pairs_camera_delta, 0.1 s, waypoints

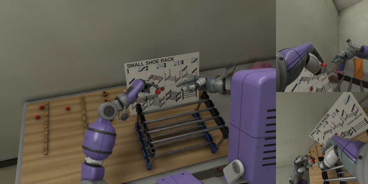R 183 -22 845, -96 27 -8, -15 -27 95, 21, tips 14 22 124, 15 73 126, 6 43 74, -10 40 66. L 75 -3 847, 85 12 51, -19 98 8, 8, tips 15 -30 124, 15 -62 126, 7 -44 63, -10 -42 56. Base. Camera 982, 3 -63 -77

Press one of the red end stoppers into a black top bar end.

R: position x=+21 y=+5 z=-1 rotation rx=+11.7 ry=+6.3 rz=-7.7 grip=-1 thumb thumb_x=+0 thumb_y=+0 thumb_z=+0 index index_x=+0 index_y=+0 index_z=+0 middle middle_x=+0 middle_y=+0 middle_z=+0 ring ring_x=+0 ring_y=+0 ring_z=+0 | L: position x=-17 y=+8 z=+11 rotation rx=-1.1 ry=-10.2 rz=+11.0 grip=-8 thumb thumb_x=+1 thumb_y=-13 thumb_z=-4 index index_x=+2 index_y=+15 index_z=-5 middle middle_x=+0 middle_y=+0 middle_z=+0 ring ring_x=+0 ring_y=+0 ring_z=+0 | base forward=-1 left=+0 turn_left=+0.0
